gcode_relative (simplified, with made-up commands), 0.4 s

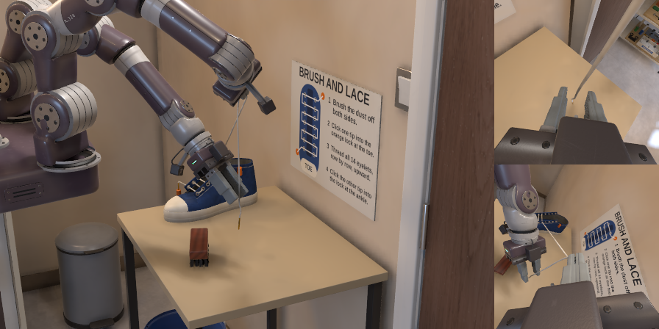R 387 -346 420, 51 71 -49, 70 -2 71, 0. L 390 -316 178, 30 -64 -71, -91 -42 0, 30. Base. Camera -353 -1557 782, 50 80 -35, 85 -53 -1

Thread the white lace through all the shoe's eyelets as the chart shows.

T1 G91 G1 X0.0 Y0.0 Z0.0 A0.0 B0.0 C0.0 S0.0
T2 G91 G1 X5.1 Y-10.3 Z-0.9
